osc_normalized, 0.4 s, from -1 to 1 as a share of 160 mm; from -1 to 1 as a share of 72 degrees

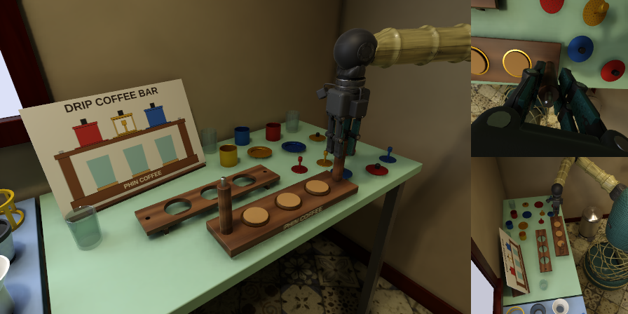R 591 -215 125, 0 0 -100, -26 -97 0, 24. Camera 210 367 433, 74 -50 -45, -58 -82 -3

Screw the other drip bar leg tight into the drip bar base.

[-0.002, 0.000, -0.001, -0.004, -0.002, -0.603, 1.00]
